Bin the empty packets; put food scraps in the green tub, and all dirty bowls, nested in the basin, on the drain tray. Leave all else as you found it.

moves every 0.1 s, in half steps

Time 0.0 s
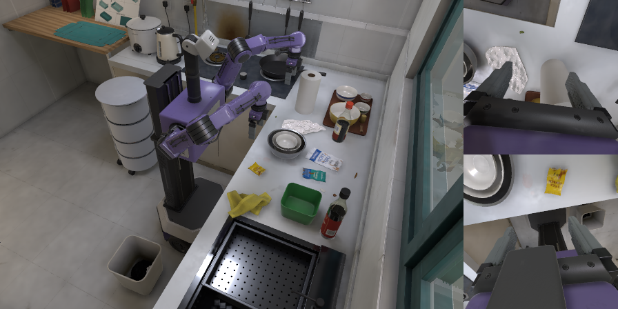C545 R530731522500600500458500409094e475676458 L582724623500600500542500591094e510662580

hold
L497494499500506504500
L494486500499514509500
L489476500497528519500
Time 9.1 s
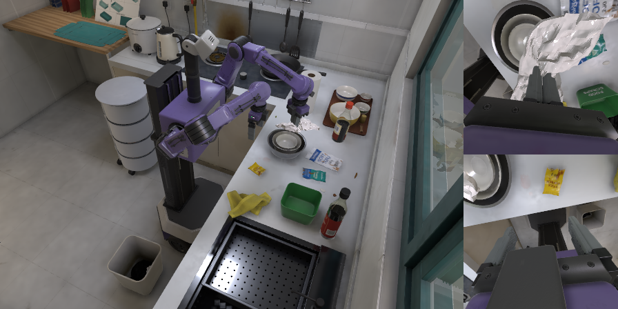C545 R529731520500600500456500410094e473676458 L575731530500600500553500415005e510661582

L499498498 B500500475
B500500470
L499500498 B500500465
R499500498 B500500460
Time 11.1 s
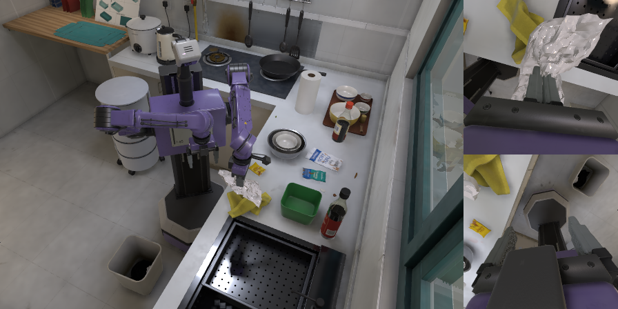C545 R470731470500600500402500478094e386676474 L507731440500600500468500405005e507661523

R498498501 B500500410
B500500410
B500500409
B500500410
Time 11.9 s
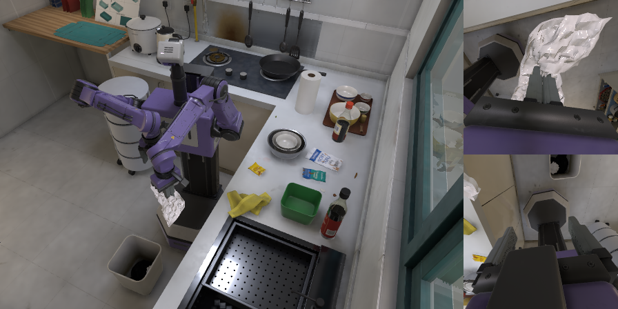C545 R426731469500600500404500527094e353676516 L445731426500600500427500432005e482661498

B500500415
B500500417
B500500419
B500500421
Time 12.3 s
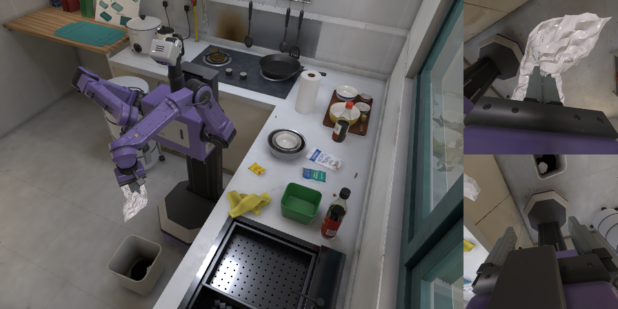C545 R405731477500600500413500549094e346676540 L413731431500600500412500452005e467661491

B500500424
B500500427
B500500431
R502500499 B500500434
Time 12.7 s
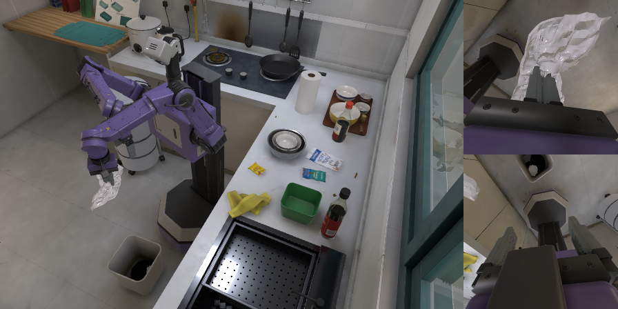C545 R387731490500600500428500569094e345676562 L384731443500600500403500475005e453661489

B500500437
B500500441
L502500499 B500500446
B500500450
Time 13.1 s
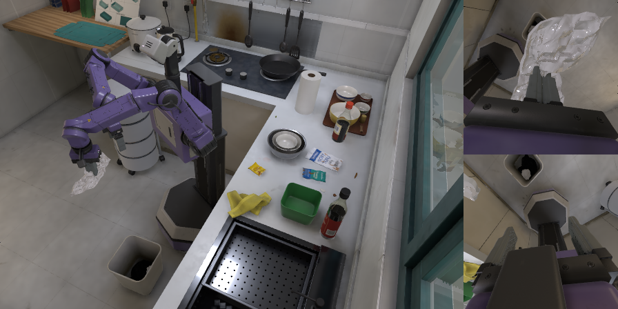C545 R378731500500600500439500579094e348676580 L367731454500600500401500490005e441661489

B500500454
B500500459
B500500464
B500500469
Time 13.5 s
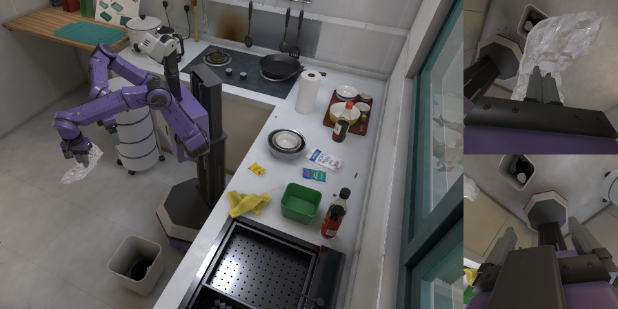C545 R371731510500600500451500587094e351676592 L353731467500600500400500504005e433661490

R502500499 L502500499 B500500473
B500500478
B500500484
L501500497 B500500489
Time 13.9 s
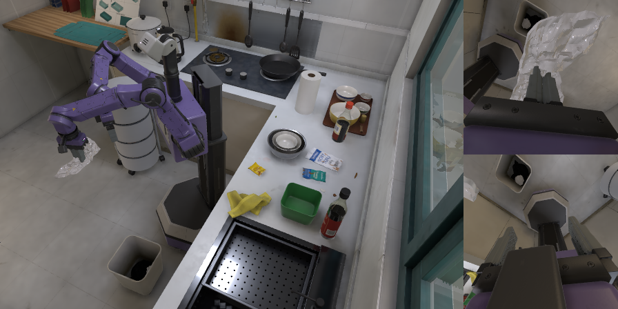C545 R368731515500600500457500590094e354676598 L348731473500600500401500510005e428661491

R501500497 B500500494
hold
hold
hold
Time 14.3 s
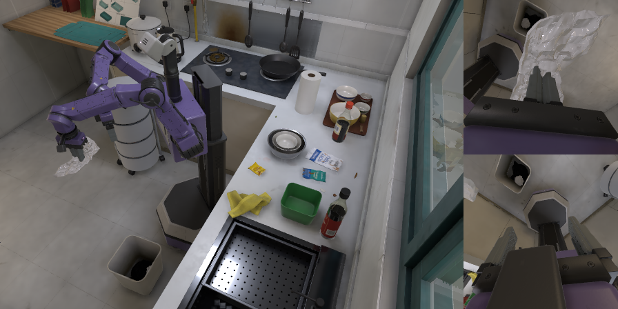C545 R367731516500600500458500591094e355676599 L347731474500600500401500512005e428661491

L496524501503492501500
L492552501506482504500
L489592500512470508500
L487616499515462511500
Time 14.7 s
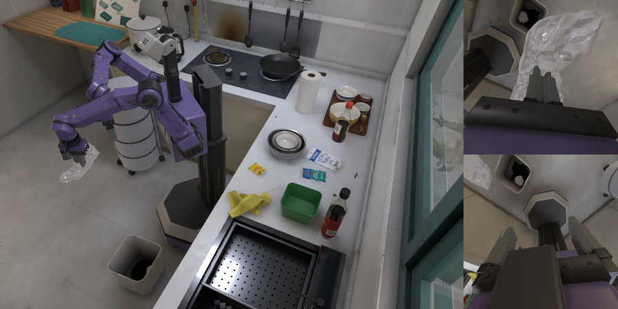C545 R367731516500600500458500591094e355676599 L345742474497600505400497499005e426662491

L487634499516456513500e468518489
L488640498517452515500e460524486
L490644497519452514500e457528474
L493644494519452516500e455534458
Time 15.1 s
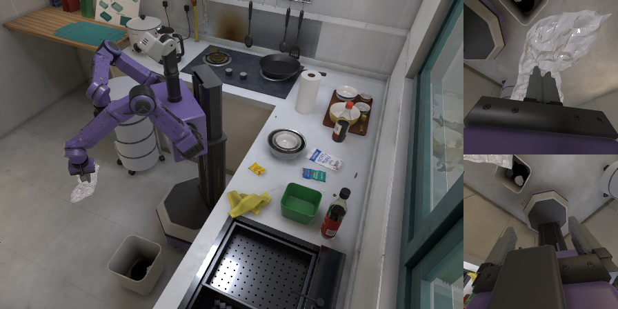C545 R367731516500600500458500591094e355676599 L343768474486598514405491469005e419666487

L496644491519454516500e454540445
L500642489519452516500
L504642488519452514500
L506642487518452512500
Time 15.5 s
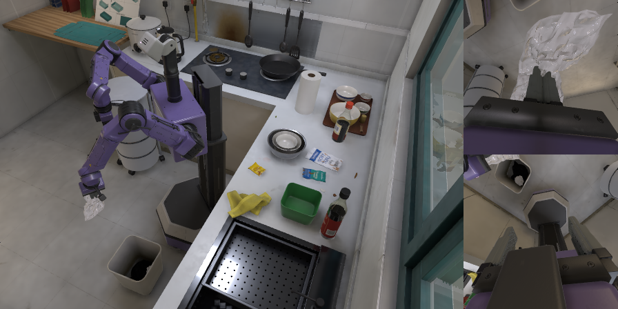C545 R367731516500600500458500591094e354676599 L343794472472594519420488441005e411675475

L509642486518454512500
R500500500 L512642487516454513500
L517640483514454514500
L520640481514452514500
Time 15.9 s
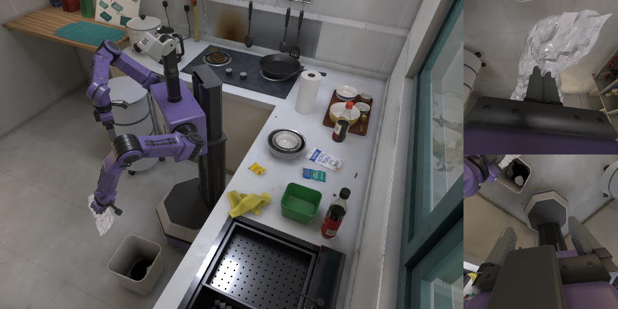C545 R367731516500600500458500591094e354676599 L346820470460590519441490420005e407694452

L524638480512452514500
L528638478510450515500
L529636475509448518500e597710418
L532636472510446520500
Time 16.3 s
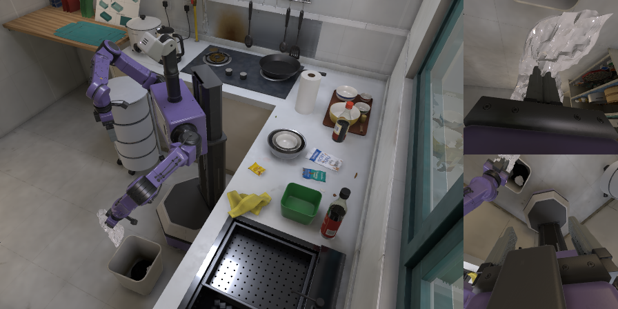C545 R367731516500600500458500591094e354676599 L350843468449585512465493407005e418728432

L537636470509444522500
L542634470507444523500
L548632474505442524500
L549630478503442525500
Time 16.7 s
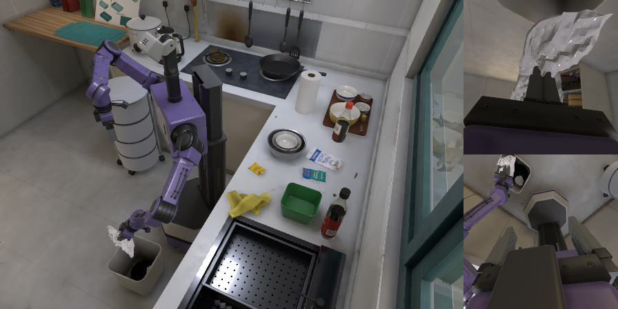C545 R367731516500600500458500591094e355676599 L358871462436576493505496400005e434760433

L553628481501442525500
L554622485501446523500e528614590
L544612491500458517500e513596596
L528602495502474510500e498578598
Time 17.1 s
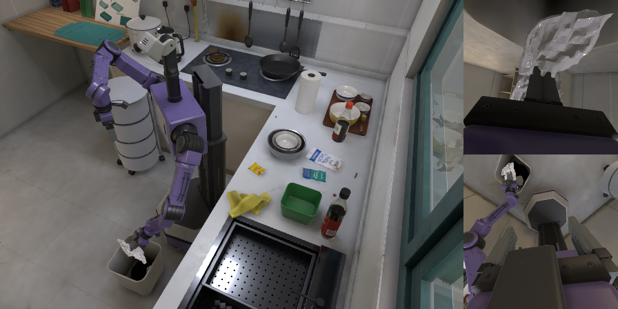C545 R367731516500600500458500591094e354676599 L366890460431568475534499406005e439781448

L512588497e485560592
L506570498501496502500
L502542499
L500518500500498500540
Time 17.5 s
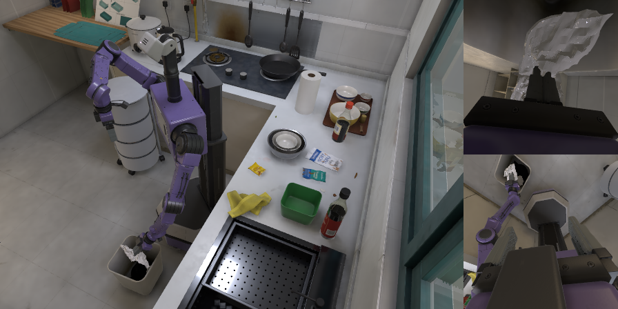C545 R367731516500600500458500591094e355676599 L367904460431567472538500408005e436790463

L500504500499500498540
L500500500499500498540
L500500500500500500540
L500500500500500500540
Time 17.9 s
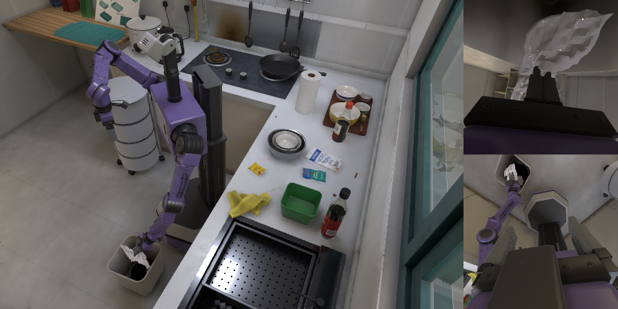C545 R367731516500600500458500591094e355676599 L367904460431567472539500408005e436790464

L500500500500500500540
L500500500500500500540
L502500499500500500515
hold
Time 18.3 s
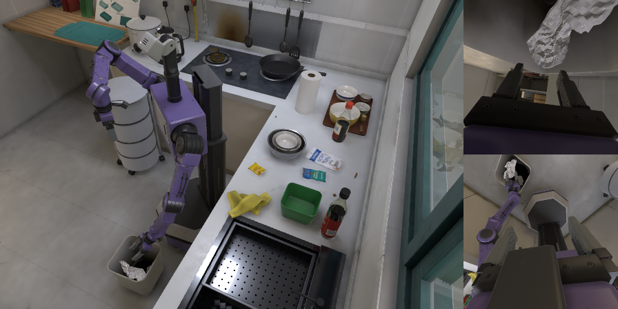C545 R367731516500600500458500591094e355676599 L367904460431567472538500408059e436790464

hold
hold
hold
hold
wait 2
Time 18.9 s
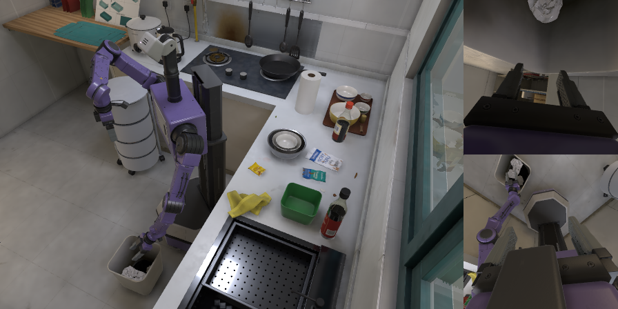C545 R367731516500600500458500591094e355676599 L367904460431567472538500408059e436790464

L497472499
L496444500
L480416497504506500500
L459404499510514503500e512440411
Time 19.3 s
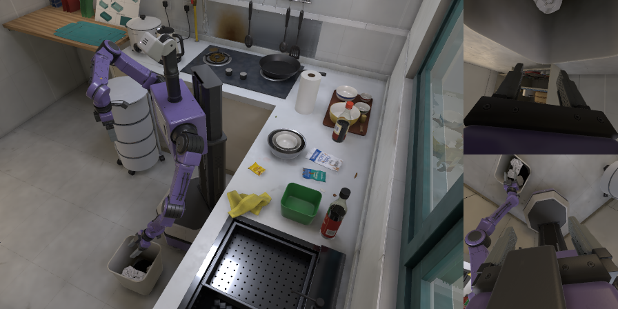C545 R367731516500600500458500591094e354676599 L366894459431567474537501407059e438785454

L428394497517524504500e504434419
L408388500521532504500e495430429
L400380503521540504500e489426435
L406374507519542505500
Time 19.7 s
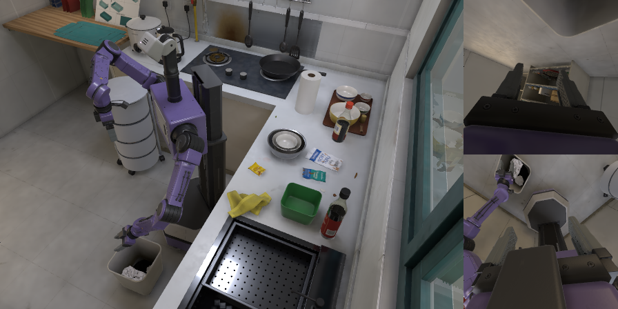C545 R367732516500600500458500591094e354676599 L350873460426568496517514402059e437772440

L416366512517544506500
L429360516516546507500
L441356519511548506500
L452352521509550505500
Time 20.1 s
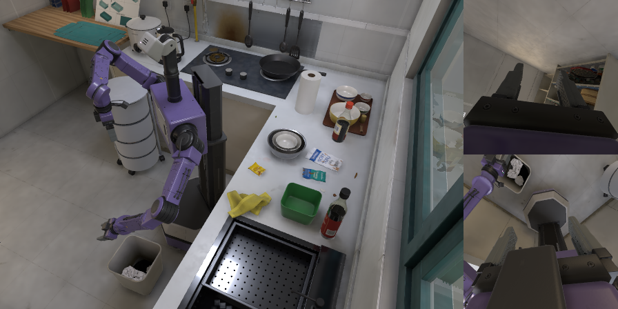C545 R367731516500600500458500591094e355676599 L338851462426564520492521403059e436758431

L465348525504552505500
L476346527502554506500
L490346530498556505500
L501346530495558504500
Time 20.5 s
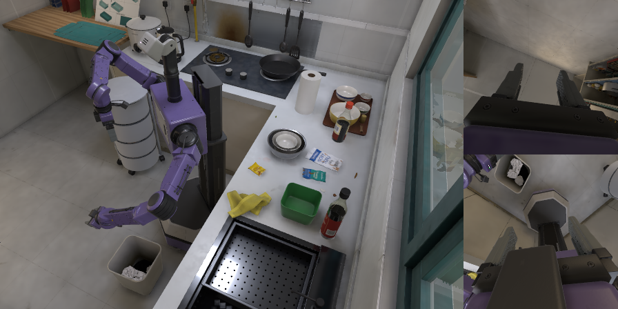C545 R367731516500600500458500591094e355676599 L333820467436562547457521412059e436742425

L515348531491560504500
L523348532489560504500
L536352531484562504500
L546354529483562505500
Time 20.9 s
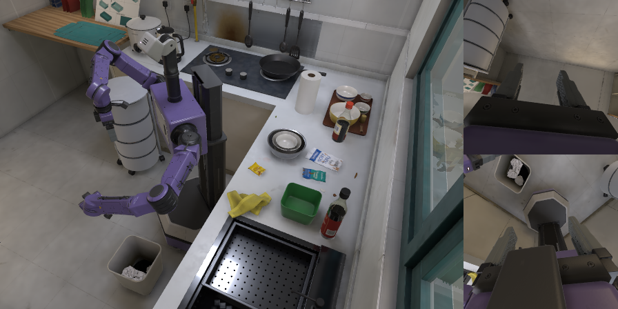C545 R367731516500600500458500591094e355676599 L338793473455565562427513433059e439729423

L556358527478562504500e516442498
L565362528475562503500e517448500
L575366526471562503500
L582372523468560502500
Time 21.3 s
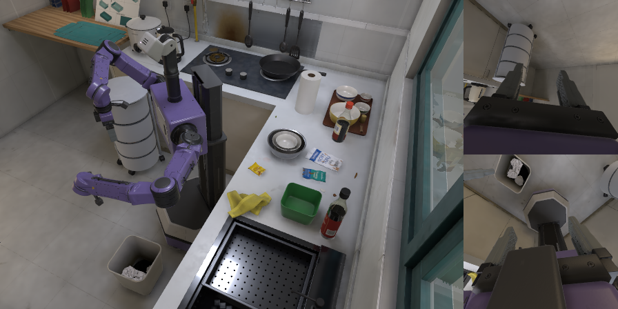C545 R367731516500600500458500591094e354676599 L350767477478574564406502465059e443718423

L589374518467558503500
L595380516465556503500
L600384512461552505500
L604386506458550504500
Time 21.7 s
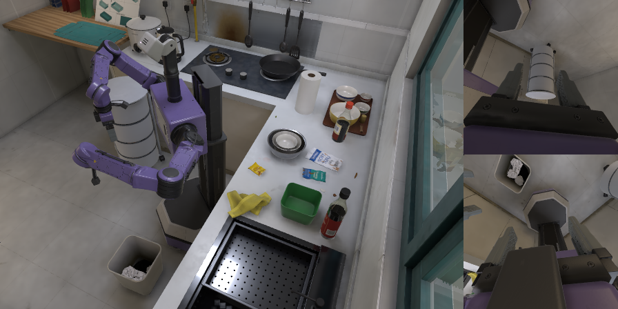C545 R367731516500600500458500591094e354676599 L367746480494587550400495498059e448707424

L606388501454546503500
L606390496451542502500e533444519
L601394490448536504500
L589398481446532504500
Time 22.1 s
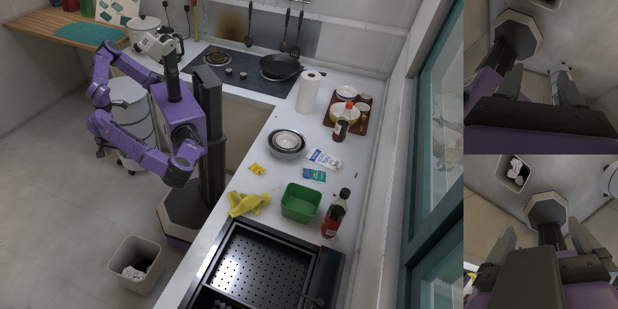C545 R367731516500600500458500591094e355676599 L386726479501598521403495525059e455697427

L567414480452524504500
L543436483462514502500
L522464489478506500500
hold
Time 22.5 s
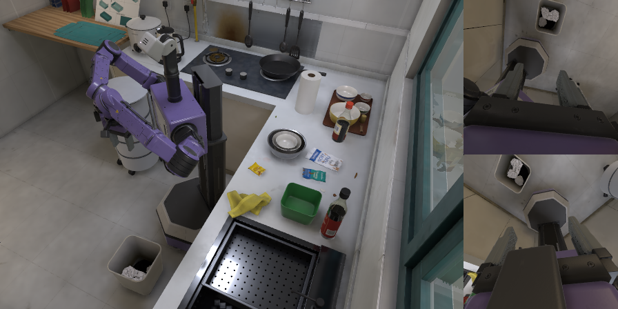C545 R367731516500600500458500591094e355676599 L394715477500600501406500534059e460688432

hold
hold
hold
hold
B500500504
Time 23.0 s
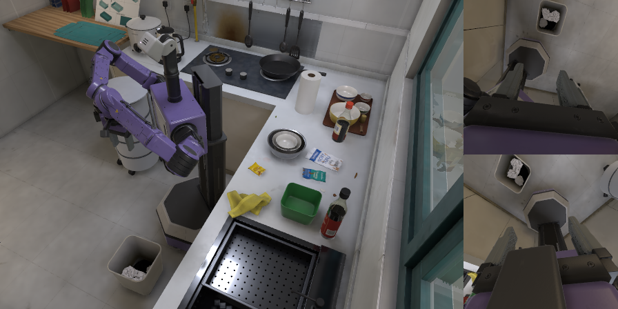C545 R367731516500600500458500591094e355676599 L394715476500600500406500534059e460688432

B499500511
B498500521
B496500530
B496500539
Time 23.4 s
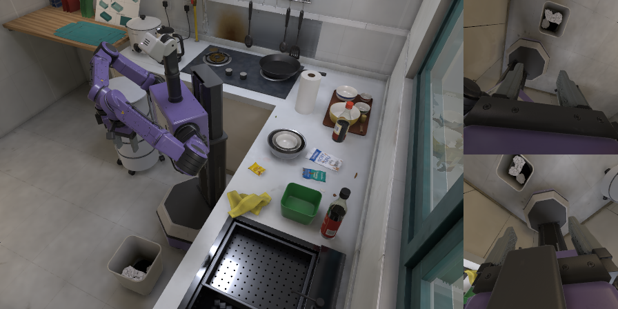C545 R371731511500600500452500588094e353676594 L400715473500600500404500528059e467688433

R502500499 B495500547
R501500497 L502500499 B495500554
B493500560
B493500566
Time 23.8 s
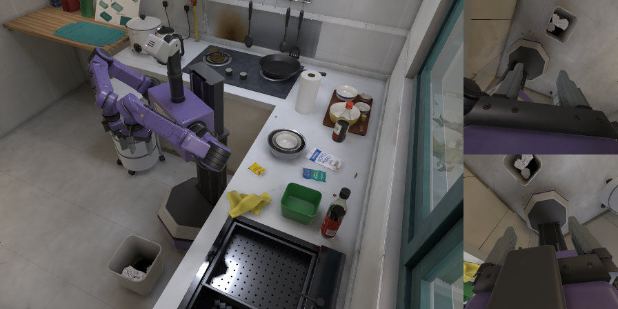C545 R382732500500600500439500579094e351676580 L416715468500600500401500512059e487688439

B492500572
L502498499 B492499577
B492499580
B492499583
